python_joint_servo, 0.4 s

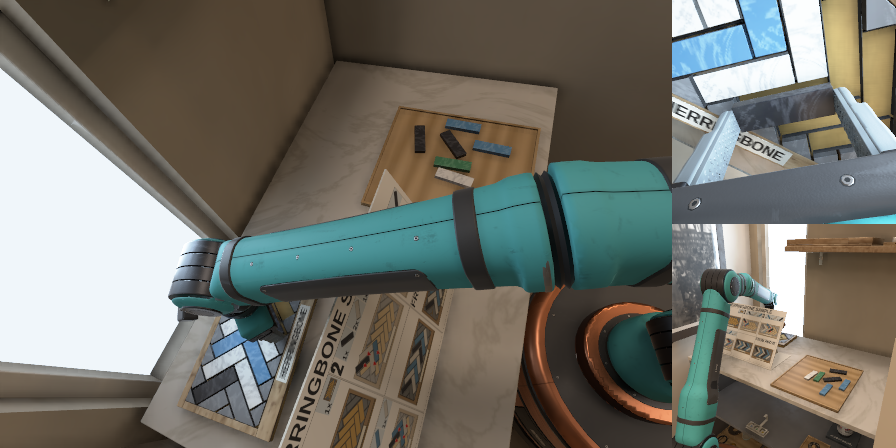R joints -8 24 88 0 68 147, 862 110 50, 0 0 -100, 65 -76 0, 80. Base. Camera 623 198 649, 22 -43 -88, -97 -21 -14
arm.servo_j([-0.136, 0.410, 1.536, -0.001, 1.191, 2.570])
arm.gripper.move(0.080)
base.move(0.000, 0.000, 0.000)

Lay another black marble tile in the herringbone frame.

arm.servo_j([-0.136, 0.417, 1.550, 0.000, 1.170, 2.569])
arm.gripper.move(0.070)
